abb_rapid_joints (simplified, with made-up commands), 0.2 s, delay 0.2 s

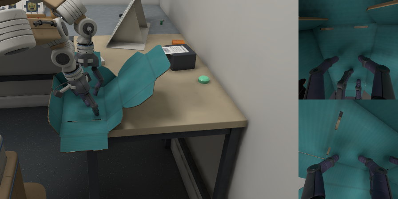R joints 113 4 -116 88 -56 2 62, 488 -58 19, 32 14 -94, -40 92 0, 50, tips 0 -32 146, 0 34 146. L joints 112 -8 -123 58 -58 39 -18, 471 37 28, -4 -17 -98, 100 -3 -4, 50, tips 0 34 146, 0 -33 147. Torso joints 375. Base. Camera 479 -1021 636, 18 84 -52, 98 -18 5
T_ROB_R: MoveAbsJ [112.8,4.3,-115.6,88.1,-56.2,1.8,62.0], v10, fine, tool0;
T_ROB_R: g_MoveTo 49.6;
T_ROB_R: Set_thumb [0.0,-32.3,145.9];
T_ROB_R: Set_index [0.0,33.9,146.4];
T_ROB_L: MoveAbsJ [112.2,-7.6,-122.7,58.4,-58.4,39.3,-18.5], v10, fine, tool0;
T_ROB_L: g_MoveTo 49.8;
T_ROB_L: Set_thumb [0.0,33.7,146.1];
T_ROB_L: Set_index [0.0,-32.7,146.5];
Set_torso [374.5];
Set_base [0.0,0.0,0.0];

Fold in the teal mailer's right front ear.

T_ROB_R: MoveAbsJ [112.9,4.9,-115.6,88.9,-56.6,2.1,61.7], v30, fine, tool0;
T_ROB_R: g_MoveTo 61.6;
T_ROB_R: Set_thumb [0.0,-39.7,147.0];
T_ROB_R: Set_index [0.0,39.1,149.4];
T_ROB_L: MoveAbsJ [109.9,-7.6,-123.1,58.1,-57.2,37.3,-18.5], v50, fine, tool0;
T_ROB_L: Set_thumb [0.0,34.0,145.9];
T_ROB_L: Set_index [0.0,-32.3,146.6];
Set_torso [373.5];
Set_base [0.1,-0.1,0.0];
